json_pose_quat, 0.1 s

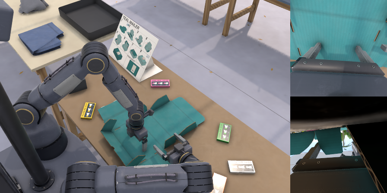R 498 -119 51, 9 98 -20, -100 9 0, 110. L 413 -7 15, 0 0 -100, -6 -100 0, 107. Base. Camera -48 -623 1098, 45 54 -71, 77 -64 0
{"right": {"position": [0.498, -0.119, 0.051], "rotation": [0.466, -0.522, 0.573, 0.427], "gripper": 0.110}, "left": {"position": [0.413, -0.007, 0.015], "rotation": [0.000, 1.000, -0.028, 0.000], "gripper": 0.107}, "base": [0.000, 0.000, 0.000]}

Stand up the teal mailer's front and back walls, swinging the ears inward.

{"right": {"position": [0.492, -0.118, 0.057], "rotation": [0.472, -0.518, 0.567, 0.432]}, "left": {"position": [0.414, -0.007, 0.004], "rotation": [0.002, 1.000, -0.029, 0.002]}}
